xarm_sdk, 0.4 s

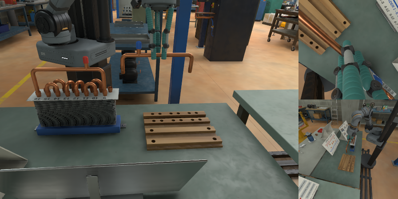R 214 563 305, 22 14 -97, 84 47 26, 20. Base. Camera 773 774 483, -80 -34 -49, -41 91 3
arm.set_servo_cartesian([214.3, 562.8, 304.9, 164.9, -0.6, 119.6])
arm.set_gripper_position(134)
base.move(0.0, 0.0, 0.0)

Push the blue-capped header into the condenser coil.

arm.set_servo_cartesian([229.3, 486.3, 361.6, 163.6, 0.2, 119.7])
arm.set_gripper_position(82)
base.move(-0.1, 0.0, 0.0)
